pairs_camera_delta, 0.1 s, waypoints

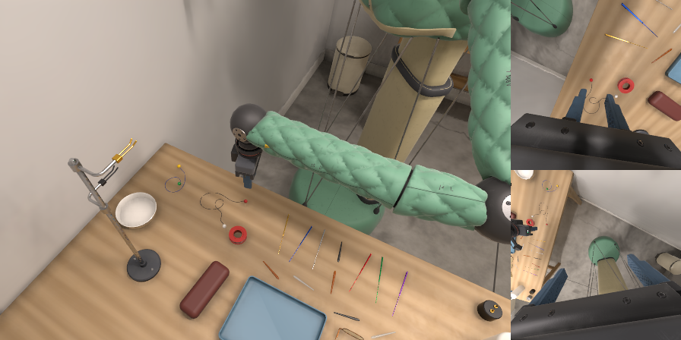R 57 -525 794, -2 60 80, -16 -79 59, 110. L -15 22 892, -1 60 80, -24 78 -58, 34. Camera 880, 2 -60 -80

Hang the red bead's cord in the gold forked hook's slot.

R: position x=+0 y=-1 z=+1 rotation rx=-0.1 ry=+0.0 rz=+0.0 | L: position x=-17 y=+30 z=+62 rotation rx=+0.1 ry=-0.5 rz=-0.4
